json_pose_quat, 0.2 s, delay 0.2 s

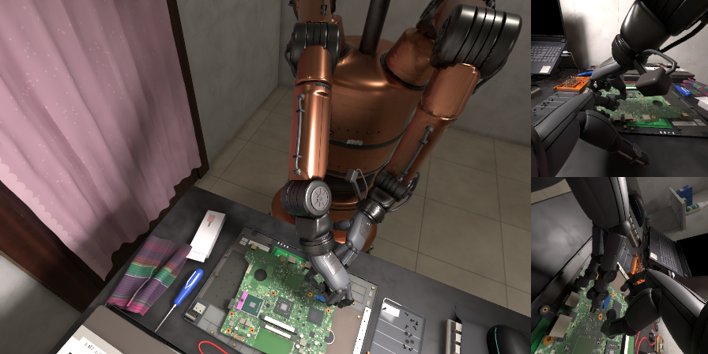R 653 109 30, 30 -10 -95, 32 95 0, 23, tips 13 15 91, 13 65 91, 5 36 62, -8 34 56. L 555 73 41, 34 -71 -62, -92 -38 -8, 81, tips 13 10 103, 18 -89 104, 3 -90 105, -16 -86 103. Camera 908 97 629, -61 -29 -74, -43 90 0
{"right": {"position": [0.653, 0.109, 0.030], "rotation": [0.155, 0.159, 0.975, -0.024], "gripper": 0.023, "thumb": [0.013, 0.015, 0.091], "index": [0.013, 0.065, 0.091], "middle": [0.005, 0.036, 0.062], "ring": [-0.008, 0.034, 0.056]}, "left": {"position": [0.555, 0.073, 0.041], "rotation": [0.213, 0.737, -0.515, 0.382], "gripper": 0.081, "thumb": [0.013, 0.010, 0.103], "index": [0.018, -0.089, 0.104], "middle": [0.003, -0.090, 0.105], "ring": [-0.016, -0.086, 0.103]}}

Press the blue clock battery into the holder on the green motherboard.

{"right": {"position": [0.643, 0.104, 0.090], "gripper": 0.025, "thumb": [0.013, 0.013, 0.090], "index": [0.013, 0.066, 0.091], "middle": [0.005, 0.036, 0.063]}, "left": {"position": [0.525, 0.079, 0.098], "rotation": [0.219, 0.739, -0.512, 0.380], "middle": [0.003, -0.089, 0.105], "ring": [-0.013, -0.089, 0.103]}}
